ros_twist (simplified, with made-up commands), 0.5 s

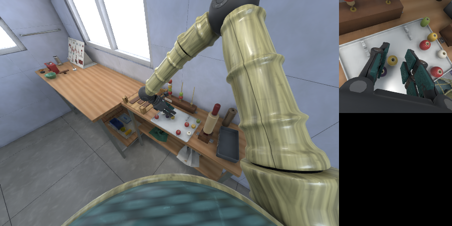R 686 -76 82, 8 -64 -77, -99 -14 1, 36. Head -6 46. Camera 131 -8 642, 69 -7 -72, -10 -99 0

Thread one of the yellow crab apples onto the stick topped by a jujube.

twist: {linear: {x: 0.004, y: -0.031, z: -0.069}, angular: {x: 0.00, y: 0.00, z: 0.00}}
gripper: {position: 0.036}
head: {pan: 0.00, tilt: 0.00}
